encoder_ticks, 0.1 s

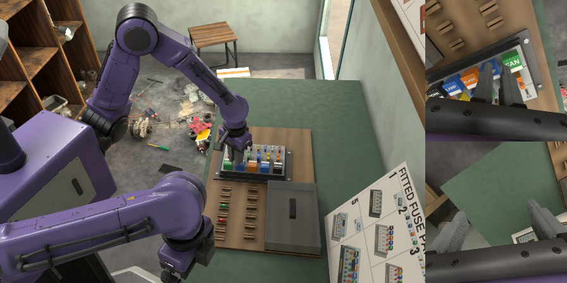R joints 140 6 55 78 115 98 -158, 489 2 293, 0 0 -100, 0 100 0, 94. L joints 159 12 -34 123 13 -39 45, 356 454 96, 0 1 -100, -96 29 0, 15. Torso joints 748. Base. Camera 701 -223 905, -39 61 -69, 88 47 -7
3644,2111,2672,2939,3359,3163,250,94,3863,2187,1663,3446,2193,1608,2562,15,748,0,0,2048

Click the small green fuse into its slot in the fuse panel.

3644,2112,2672,2940,3359,3163,250,94,3882,2178,1723,3479,2145,1618,2524,15,748,0,0,2048
